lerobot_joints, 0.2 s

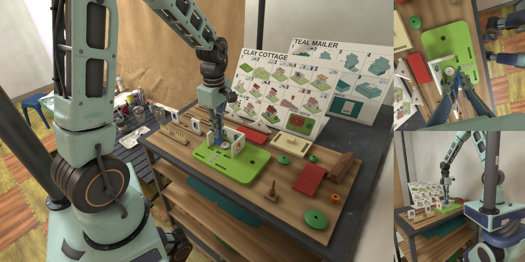R joints -23 18 3 118 -1 44 95, 402 175 129, 0 0 -100, -93 -36 0, 8. Torso joints 309. Base. Camera 113 -353 598, 30 74 -61, 89 -45 -11
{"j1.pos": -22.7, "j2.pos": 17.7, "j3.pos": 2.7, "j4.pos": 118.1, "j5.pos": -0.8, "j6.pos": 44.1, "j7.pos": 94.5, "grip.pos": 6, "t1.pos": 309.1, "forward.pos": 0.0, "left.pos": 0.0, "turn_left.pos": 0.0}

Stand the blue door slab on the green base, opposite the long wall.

{"j1.pos": -22.8, "j2.pos": 20.2, "j3.pos": 2.4, "j4.pos": 119.5, "j5.pos": -1.3, "j6.pos": 40.0, "j7.pos": 94.7, "grip.pos": 0, "t1.pos": 309.2, "forward.pos": 0.0, "left.pos": 0.0, "turn_left.pos": 0.0}
